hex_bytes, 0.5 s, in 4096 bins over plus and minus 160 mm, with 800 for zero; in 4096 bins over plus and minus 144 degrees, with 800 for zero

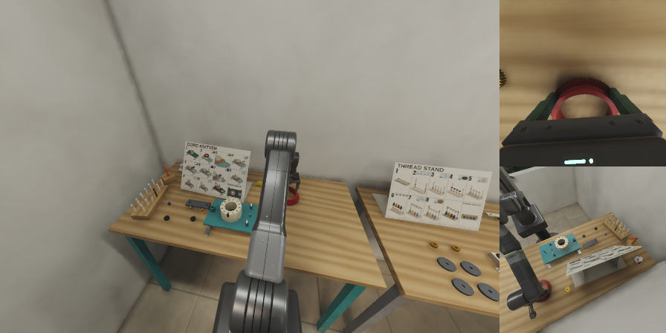R 228 717 780, 0 100 0, 99 0 -14, 103. Base. Camera 1562, 0 57 82, 100 0 0

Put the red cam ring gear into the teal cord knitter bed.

7F77EF6E880080080022E800800800
